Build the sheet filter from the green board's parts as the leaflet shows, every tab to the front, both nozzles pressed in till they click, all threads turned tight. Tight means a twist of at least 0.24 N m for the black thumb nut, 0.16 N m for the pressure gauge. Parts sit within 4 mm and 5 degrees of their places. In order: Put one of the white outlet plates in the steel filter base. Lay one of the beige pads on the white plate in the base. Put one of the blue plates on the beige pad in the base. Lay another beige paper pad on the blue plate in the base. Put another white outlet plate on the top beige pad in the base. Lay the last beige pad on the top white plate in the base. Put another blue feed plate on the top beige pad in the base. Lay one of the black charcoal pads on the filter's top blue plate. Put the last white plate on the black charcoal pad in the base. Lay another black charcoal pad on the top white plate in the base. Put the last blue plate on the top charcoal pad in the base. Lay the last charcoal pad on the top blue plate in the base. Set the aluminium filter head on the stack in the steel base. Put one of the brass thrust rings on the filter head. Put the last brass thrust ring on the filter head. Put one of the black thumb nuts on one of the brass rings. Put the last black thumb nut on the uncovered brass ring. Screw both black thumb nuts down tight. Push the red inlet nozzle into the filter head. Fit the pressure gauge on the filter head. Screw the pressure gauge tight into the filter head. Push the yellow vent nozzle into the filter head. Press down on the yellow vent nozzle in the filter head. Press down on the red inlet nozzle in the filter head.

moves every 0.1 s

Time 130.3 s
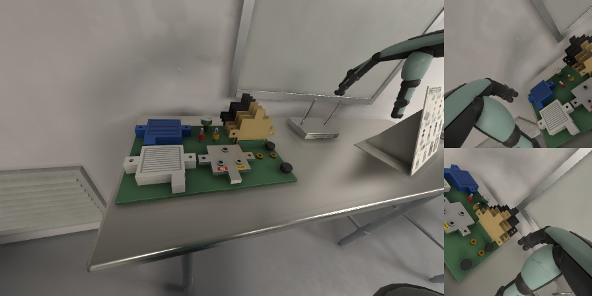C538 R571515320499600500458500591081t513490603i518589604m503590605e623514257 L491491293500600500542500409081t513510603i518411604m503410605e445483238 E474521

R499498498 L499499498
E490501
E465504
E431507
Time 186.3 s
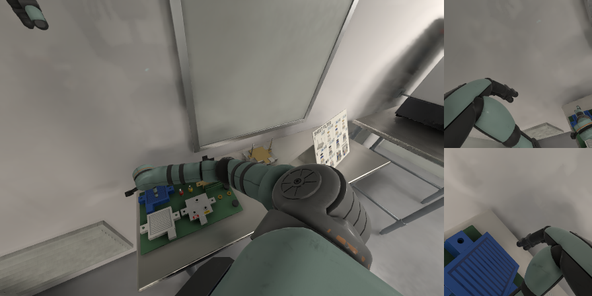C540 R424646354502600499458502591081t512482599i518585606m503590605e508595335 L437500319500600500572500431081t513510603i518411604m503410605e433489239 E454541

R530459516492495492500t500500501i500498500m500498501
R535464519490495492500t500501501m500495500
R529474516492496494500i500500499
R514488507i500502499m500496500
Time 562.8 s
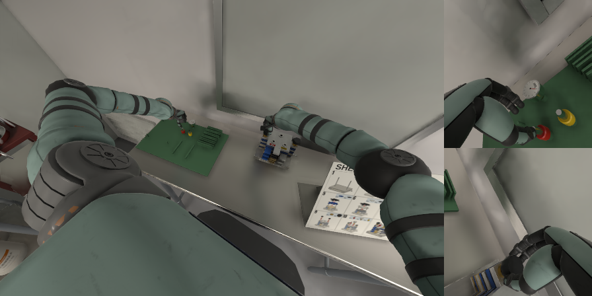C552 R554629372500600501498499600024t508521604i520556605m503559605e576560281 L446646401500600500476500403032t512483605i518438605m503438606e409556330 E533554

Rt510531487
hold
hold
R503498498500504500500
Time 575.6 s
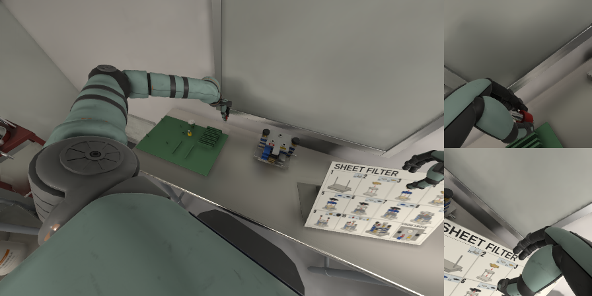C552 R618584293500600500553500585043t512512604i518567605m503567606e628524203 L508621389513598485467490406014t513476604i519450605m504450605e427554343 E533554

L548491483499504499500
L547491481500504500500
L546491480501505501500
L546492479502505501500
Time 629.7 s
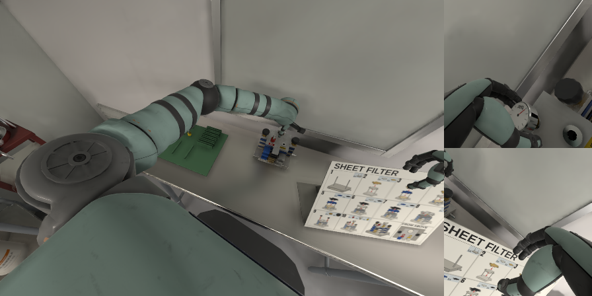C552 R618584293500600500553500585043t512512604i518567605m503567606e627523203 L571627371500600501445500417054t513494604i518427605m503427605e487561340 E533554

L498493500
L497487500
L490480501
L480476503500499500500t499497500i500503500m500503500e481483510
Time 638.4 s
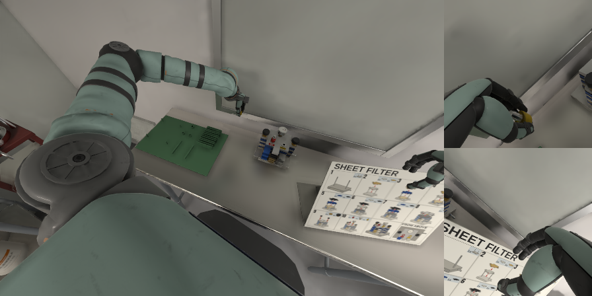C552 R618584293500600500553500585043t512512604i518567605m503567606e628523204 L524611385510599490455495411014t512476604i518449605m504449605e439542347 E533554

L547492482501506500500
L547494479501506501500
L546495477502506501500
L545497476502506501500e540501500
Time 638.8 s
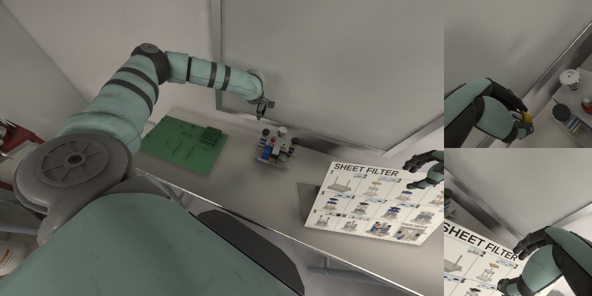C552 R618584293500600500553500585043t512512604i518567605m503567606e627523203 L545609376507599491447496415014t512476604i518449605m503449605e455544349 E533554

L544499474503506501500e544501498
L543503473503506502500
L541508472504506502500t501492498
L538513471505506502500t501491498
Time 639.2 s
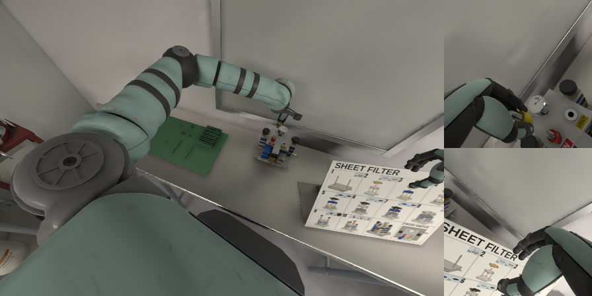C552 R618583293500600500553500585043t512512604i518567605m503567606e627522203 L564611364503600495439498420014t512476604i518449605m503449605e474545347 E533554

L531525474505506502500t501490497i499506497m500504498
L523532479504504502500t501488496i499507497m500505498
L512528487503502501500i499508497
L503519495502501500500
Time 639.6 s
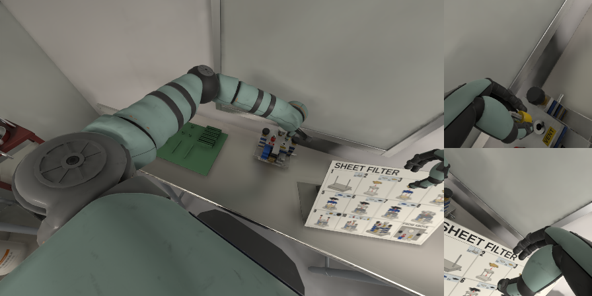C552 R618583293500600500553500585043t512512604i518567605m503567606e627522203 L573623357500600500435500424014t512476604i518450605m503449605e486553342 E533554

L498509499t501490497i500506498
L497502499t501492498i500505499m501503499
hold
hold
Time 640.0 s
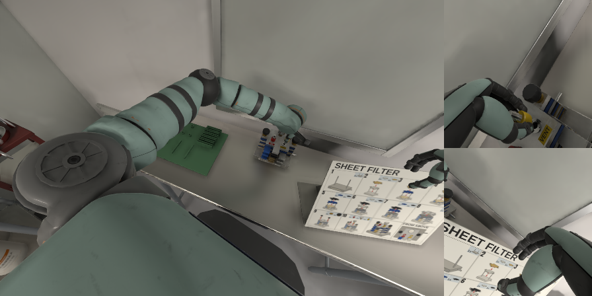C552 R618583293500600500553500585043t512512604i518567605m503567606e627522203 L573625357500600500435500424014t513476604i518449605m504449605e487555341 E533554

L499499500t500492498
hold
L498499500
L497501501
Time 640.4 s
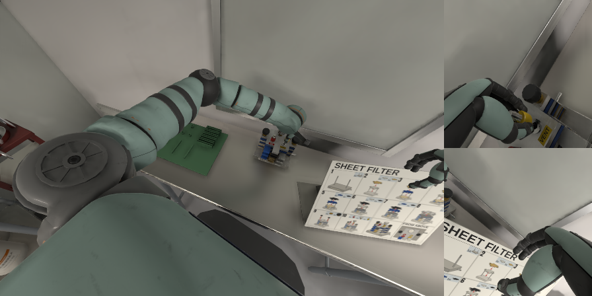C552 R618583293500600500553500585043t512512604i518567605m503567606e627522203 L573625357500600500435500424014t513476604i518450605m504449605e487555341 E533554

L497503502
L497504502
L498505501
L499505500
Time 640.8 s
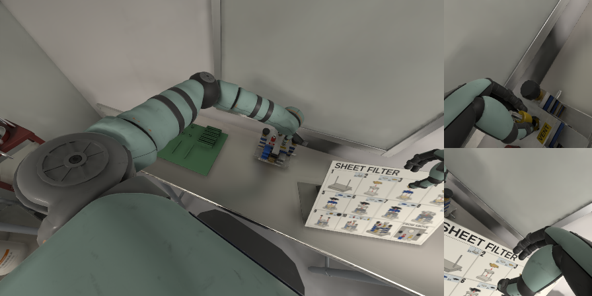C552 R618583293500600500553500585043t512512604i518567605m503567606e627522203 L573628358500600500435500424014t513476604i518450605m504449605e487557341 E533554

L499503499
L498501499
L498501500t501490498i499506498m500504499
Lt501489497i499507497m500505498
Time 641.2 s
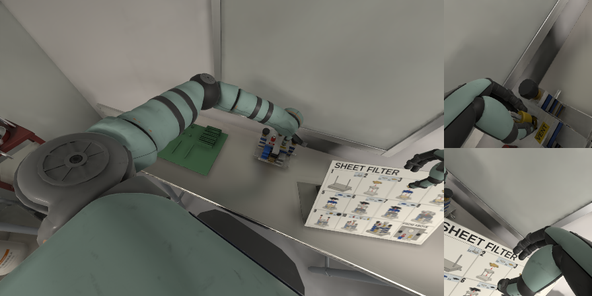C552 R618583293500600500553500585043t512512604i518567605m503567606e627522204 L573629358500600501435500424014t513476604i518450605m504449605e487558341 E533554

Lt501488497i499508497
hold
hold
L499501500t501484495i499510496m500506497
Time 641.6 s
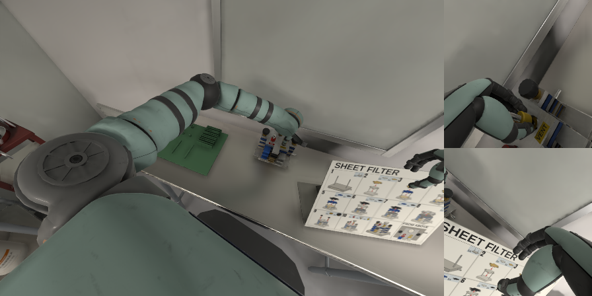C552 R618583293500600500553500585043t512512604i518567605m503567606e627522204 L573629358500600500435500424014t513476604i518450605m504449605e487558341 E533554

L499502500t502483494
L498504500t502482494
L498505500
L498506500
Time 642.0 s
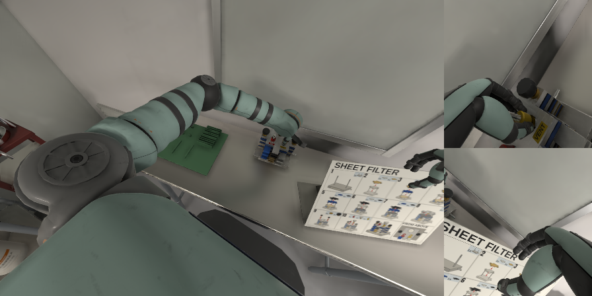C552 R618583293500600500553500585043t512512604i518567605m503567606e627522204 L573630358500600500435501424013t513476604i517450605m503450604e488559341 E533554

L498507500
L498508500e503502497
L498509501
L499507501t500483495i500511496
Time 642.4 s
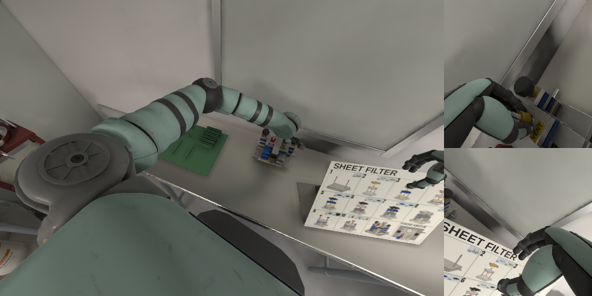C552 R618584293500600500553500585043t512512604i518567605m503567606e628523205 L573633358500600500435501424013t514476604i517450604m503450604e489560341 E533554

L498507501
hold
Lt501482494i499509497m500504499
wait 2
L498505501
L498504501
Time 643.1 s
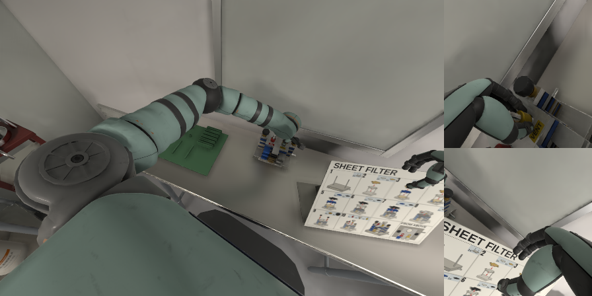C552 R618584294500600500553500585043t512512604i518567605m503567606e628523205 L573633358500600501435501424013t513476604i517451604m503450604e489560341 E533554

L498501501
L498499501
L498499501
L498498501
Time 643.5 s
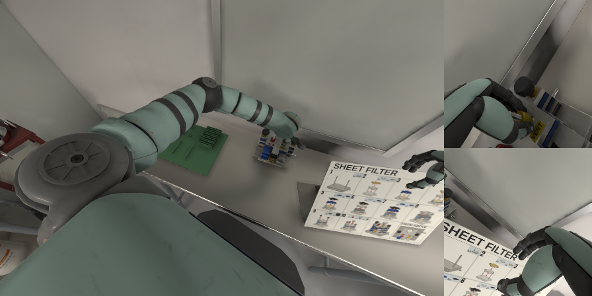C552 R618584293500600500553500585043t512512604i518567605m503567606e627523204 L573632358500600500435500424013t514476604i517450605m503450604e488560341 E533554

L498498501500500500500
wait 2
L498500501t500491498i500505498m501503499
Lt500499500i500501500m500501500
L498500501t500501500i500499500m500499500
Lt500501500i500498500m500498500
Lt500502500i500497500m500497500
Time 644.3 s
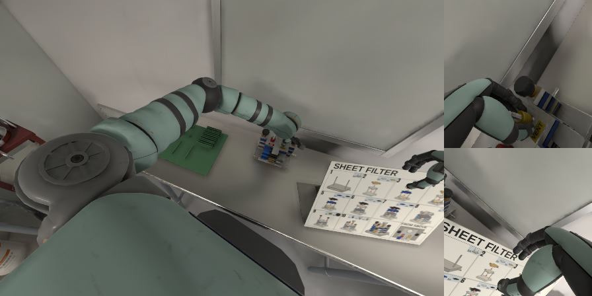C552 R618584293500600500553500585043t512512604i518567605m503567606e627523204 L573633358500600500435500424017t514478604i518448605m503449604e488560341 E533554

Lt500502500i500497500m500497500
Lt499506500i500492500m500492500
Lt499506500m500492501
Lt499504500i500494500
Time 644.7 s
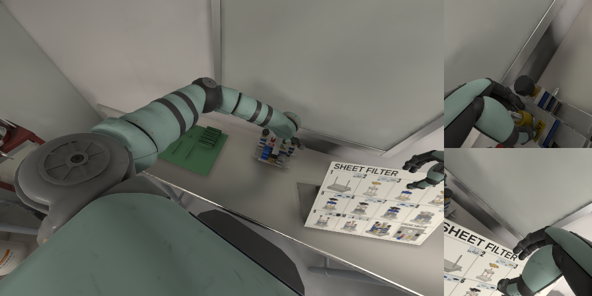C552 R618584293500600500553500585043t512512604i518567605m503567606e627523204 L573633358500600500435500424030t513484604i518441605m503441605e488560340 E533554

Lt499500500
hold
L498498500
Lt500499500
hold
L498499499
hold
L498495500
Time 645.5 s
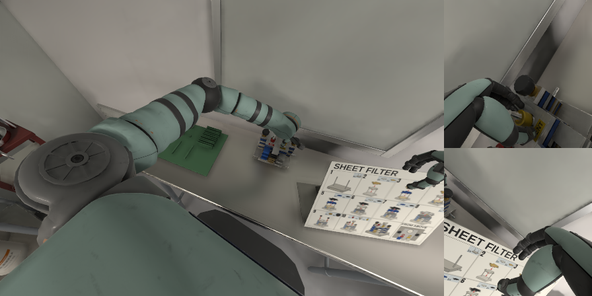C552 R618584293500600500553500585043t512512604i518567605m503567606e627523204 L572633358500600500435500424031t513483604i518439605m503439605e488560340 E533554

L498489500
L498483499
L499476499
L499476499
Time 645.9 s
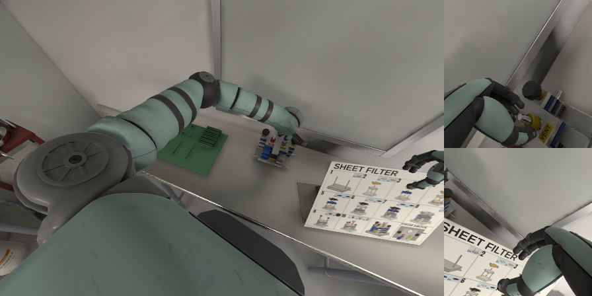C552 R618584293500600500553500585043t512512604i518567605m503567606e627523204 L572626358500600500435500424031t513483604i518439605m503439605e487556342 E533554

L498483500
L498491499
hold
L499497500
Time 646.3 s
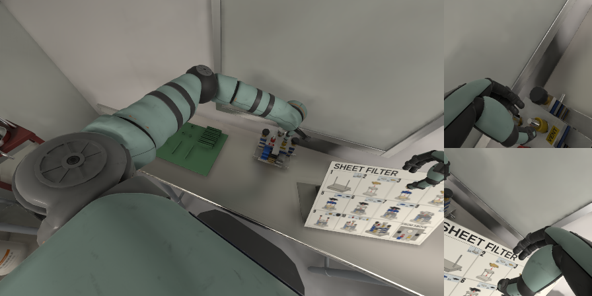C552 R618584293500600500553500585043t512512604i518567605m503567606e627523204 L572622358500600500435500424031t513483604i518439605m503439605e486553342 E533554

hold
hold
Lt504498501i500496501m500499500
Lt524487498i501483500m500490502
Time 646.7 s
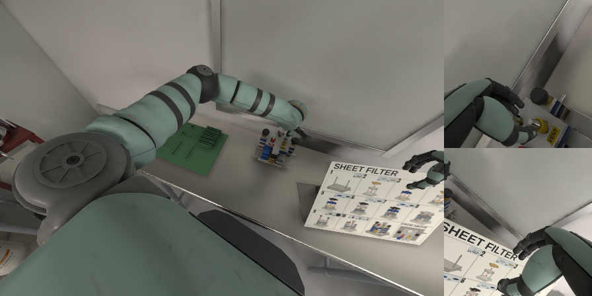C552 R618584293500600500553500585043t512512604i518567605m503567606e627523204 L572622358500600500435500424031t515482605i518437605m503439606e486553342 E533554

Lt541469488i503459491m500471502
Lt540454473i504451481m501446490
Lt519446463i503463481m501445480
Lt496455467i502480487m501462480
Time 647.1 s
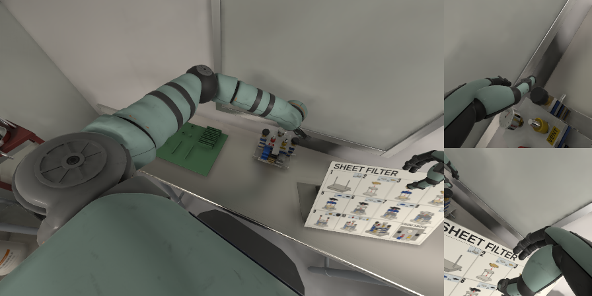C552 R618584293500600500553500585043t512512604i518567605m503567606e627523204 L572622358500600500435500424034t562432575i521388589m504382596e486553342 E533554

Lt488473480i501492493m500486490
Lt492491493i499500500m500499499
Lt496504504i495518514m499521513
Lt494518511i492543521m499559513
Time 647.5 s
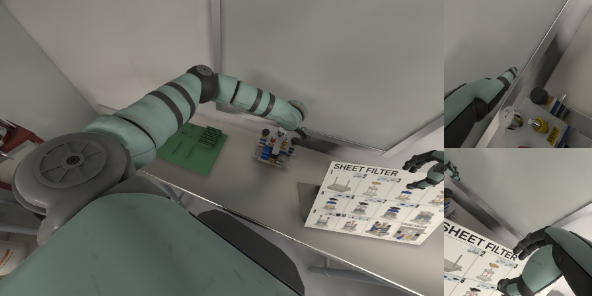C552 R618584293500600500553500585043t512512604i518567605m503567606e627523204 L572622358500600500435500424019t550415564i520389591m503380594e486553342 E533554

Lt485530511i494564515m501582484
Lt475538502i497557505m502566462
Lt474533495m502532461
Lt483522496i501511498
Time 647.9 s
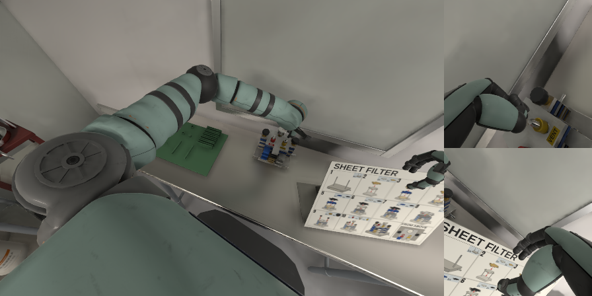C552 R618584293500600500553500585043t512512604i518567605m503567606e627523204 L572622358500600500435500424000t525456571i514460605m505463567e486553342 E533554

Lt492510497i500502499m501501493
hold
L498499500t498501498
L497498501i500499500m500500499
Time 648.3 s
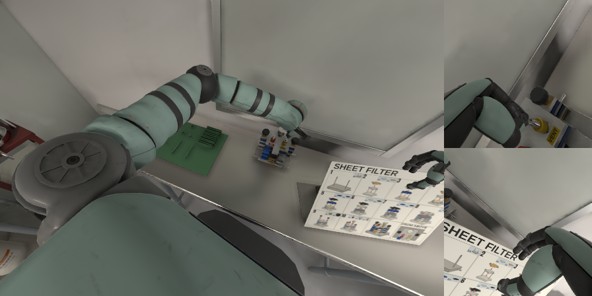C552 R618584293500600500553500585043t512512604i518567605m503567606e627523204 L572622358500600500435500424000t520463570i515461604m506463563e486553342 E533554

L497500501499500500500
L498503501t499500498i500499501
L498505500
L498504499
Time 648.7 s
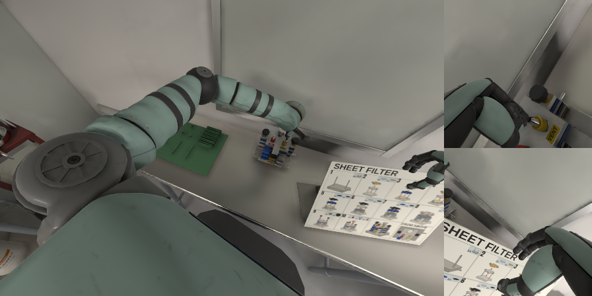C552 R618584293500600500553500585043t512512604i518567605m503567606e627523204 L572624358500600499435499424000t519463568i515460604m505463562e486554342 E533554

L499504499t499499499
L498505499i500501500
L498506498
L498507499
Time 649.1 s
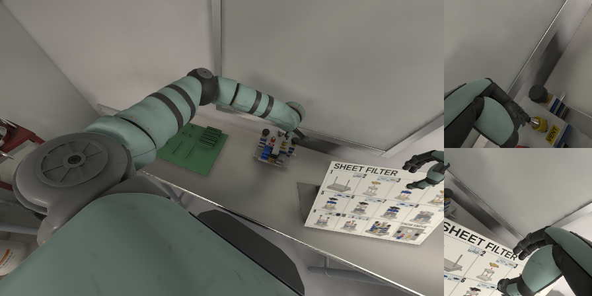C552 R618584293500600500553500585043t512512604i518567605m503567606e628523204 L572624359500600500435500424000t518463567i515462604m505463562e486555343 E533554

L498507499i499498501
Li499497501
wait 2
L498502499i499496501
L497498499
L493493501i499496501
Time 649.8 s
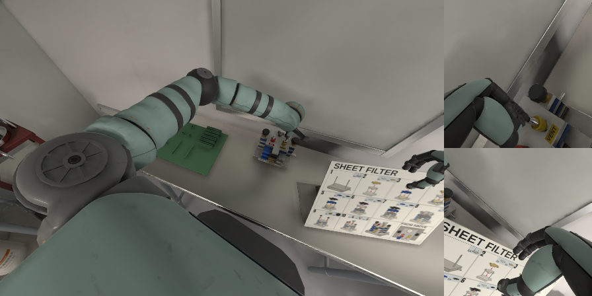C552 R618584293500600500553500585043t512512604i518567605m503567606e628523204 L572624359500600500435500424000t518463567i515461604m505463562e486555343 E533554

L487488504
L479490508i500499500e482491508
L473496510e479492508
L476501508
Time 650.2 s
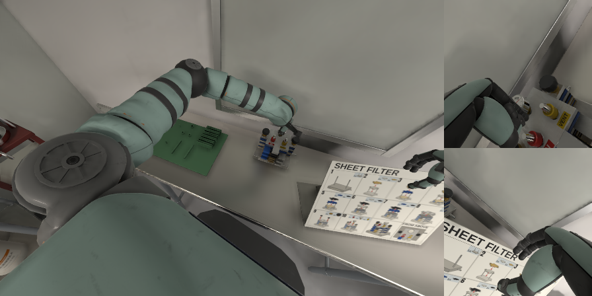C552 R618584293500600500553500585043t512512604i518567605m503567606e627523203 L564620362500600500435500424000t518463567i515461604m505463562e478550345 E533554

L483503507i500499500
L491507503i500499500
L497506501
L500505500i500499500
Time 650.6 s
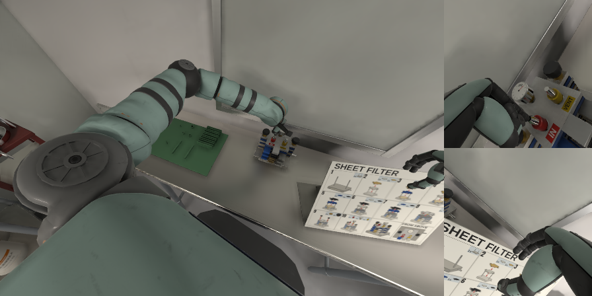C552 R618584293500600500553500585043t512512604i518567605m503567606e628523203 L560623364500600499435499424000t518463567i515462604m505463562e475552346 E533554

L500505499i500499500
L499505498i499495502
L498506498i499494502
hold
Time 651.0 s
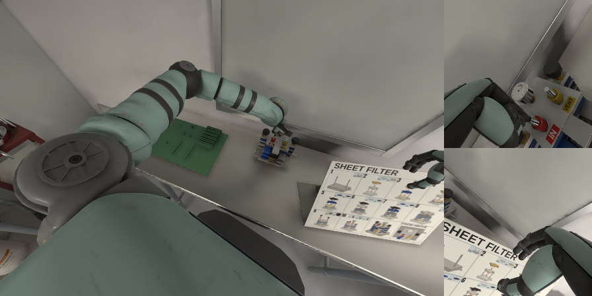C552 R618584293500600500553500585043t512512604i518567605m503567606e628523204 L561623364500600500435500424000t518463567i515462604m505463562e475552347 E533554

L499507499i499497501
hold
hold
L498503498i499496501
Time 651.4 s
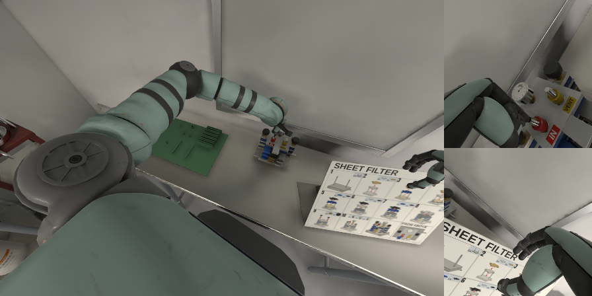C552 R618584293500600500553500585043t512512604i518567605m503567606e628523204 L561624364500600500435500424000t518463567i515463603m505463562e475553347 E533554

L498497498i499495502
L499484499
L499470499i499496501
L498462495i500499500
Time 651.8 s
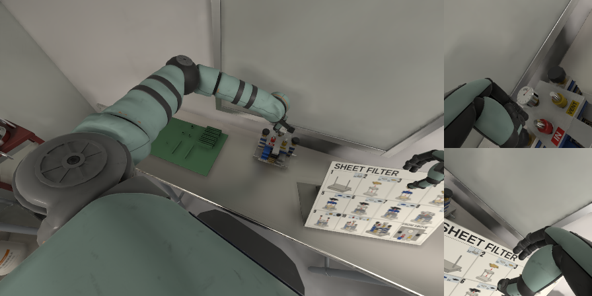C552 R618584293500600500553500585043t512512604i518567605m503567606e627523203 L560617363500600499435499424000t518463567i514460605m505463562e473548346 E533554

L498459492
L498458491500501500500e499472499
L499461490e499473498
L500474491i500499501e498486499
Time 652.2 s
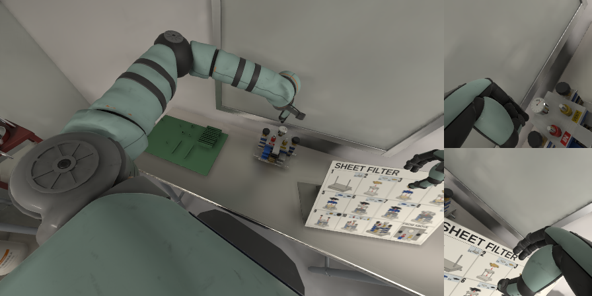C552 R618583293500600500553500585043t512512604i518567605m503567606e627522203 L560600360500600500434500424000t518463567i515461604m505463562e472536347 E533554

L499487495e501493499
L499496498e501496499
L498499499500501500500e501501500
Le501500500
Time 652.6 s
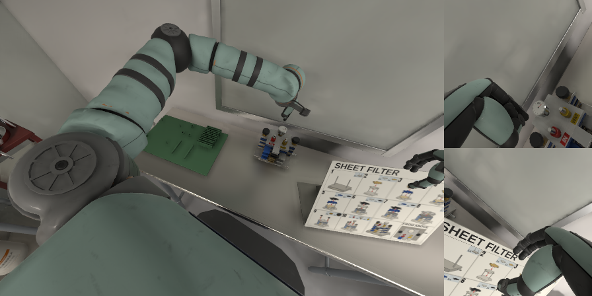C552 R618584293500600500553500585043t512512604i518567605m503567606e627523203 L560597359500600500434500425000t518463567i515460604m505463562e471535346 E533554

L498499499500500500500
hold
L499498499
hold
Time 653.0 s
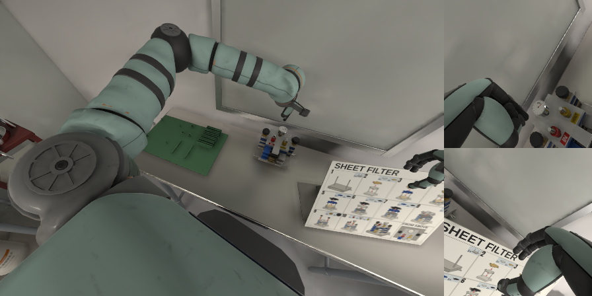C552 R618584293500600500553500585043t512512604i518567605m503567606e627523203 L560597359500600500434500425000t518463567i515460604m505463562e472534346 E533554

hold
hold
hold
hold
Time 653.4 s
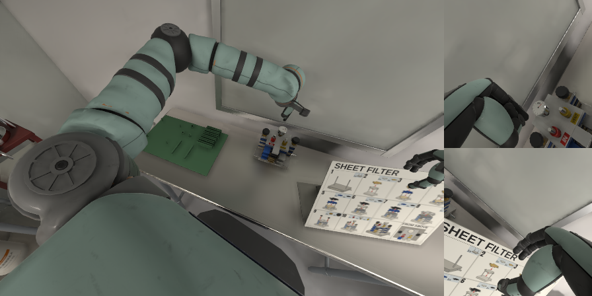C552 R618584293500600500553500585043t512512604i518567605m503567606e627523203 L560597359500600500434500425000t518463567i515460604m505463562e472534346 E533554

hold
hold
hold
hold
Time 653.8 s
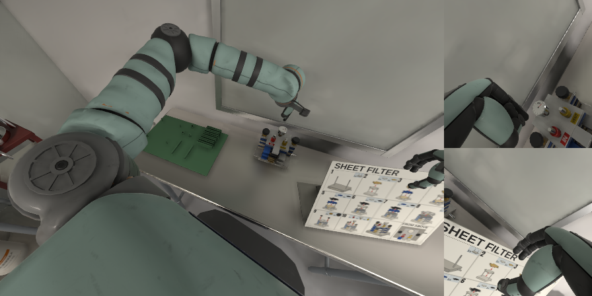C552 R618584293500600500553500585043t512512604i518567605m503567606e627523203 L560597359500600500434500425000t518463567i515460604m505463562e472534346 E533554

done
